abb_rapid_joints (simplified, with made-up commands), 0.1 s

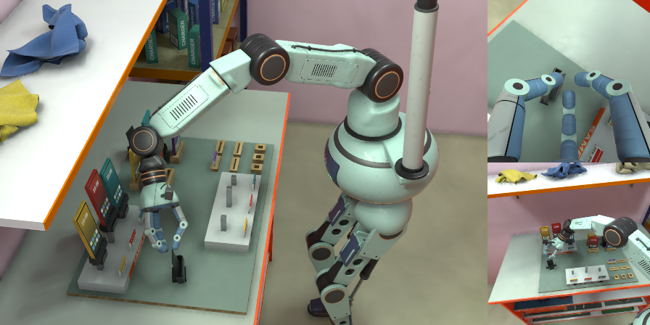R joints -21 57 58 51 62 1, 578 413 119, -13 71 -70, 98 -3 -21, 19, tips 0 -17 147, 15 8 146, -15 9 146. Torso joints 306. Base. Camera 514 1472 1231, -9 -77 -63, -99 11 0
MoveAbsJ [-20.8,56.9,57.9,50.7,61.6,1.1], v10, fine, tool0;
g_MoveTo 18.5;
Set_thumb [0.0,-17.3,146.5];
Set_index [15.1,8.5,146.4];
Set_middle [-14.7,8.9,146.2];
Set_torso [305.7];
Set_base [0.0,0.0,0.0];

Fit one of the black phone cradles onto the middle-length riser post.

MoveAbsJ [-20.8,57.3,58.2,51.0,61.1,0.5], v20, fine, tool0;
Set_thumb [0.0,-17.0,146.8];
Set_index [14.5,8.6,146.3];
Set_middle [-13.9,8.2,146.2];
Set_base [0.1,0.0,0.0];
